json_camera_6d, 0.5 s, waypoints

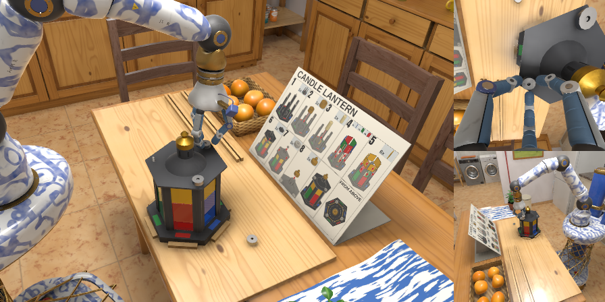R -51 -29 935, -9 85 52, -99 -3 -13, 27, tips 0 -22 146, 19 11 146, -19 11 147. Base. Camera 763, 3 -79 -61
{"arm": {"position": [-0.051, -0.029, 0.935], "rotation": [0.098, 0.532, -0.841, -0.991, -0.027, -0.132], "gripper": 0.027, "thumb": [0.000, -0.022, 0.146], "index": [0.019, 0.011, 0.146], "middle": [-0.019, 0.011, 0.147]}, "base": [0.000, 0.000, 0.000]}

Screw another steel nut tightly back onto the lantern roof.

{"arm": {"position": [-0.051, -0.022, 0.942], "rotation": [0.092, 0.533, -0.841, -0.991, -0.033, -0.129], "gripper": 0.006, "thumb": [0.000, -0.015, 0.145], "index": [0.011, 0.007, 0.144], "middle": [-0.011, 0.006, 0.144]}, "base": [0.000, 0.000, 0.000]}
